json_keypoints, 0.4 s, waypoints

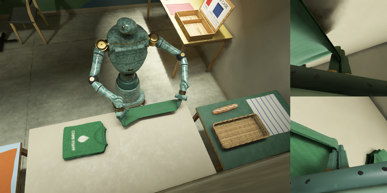R 696 -191 889, 75 4 -66, 56 -57 60, 3. L 653 354 896, 65 -40 -65, 73 57 38, 3. Base. Camera 1247 -261 2293, -47 20 -86, 27 96 8
{"right": {"points": [605.3, -196.1, 967.6, 689.2, -184.4, 881.9, 701.9, -197.3, 895.6]}, "left": {"points": [574.5, 401.0, 974.3, 660.8, 360.0, 900.8, 644.3, 347.0, 892.2]}, "base": [0.0, 0.0, 0.000]}

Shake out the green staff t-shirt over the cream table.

{"right": {"points": [605.7, -196.9, 967.3, 689.9, -185.3, 881.7, 702.8, -198.5, 895.9]}, "left": {"points": [574.8, 401.0, 974.3, 661.4, 360.4, 900.9, 644.7, 347.2, 892.1]}}
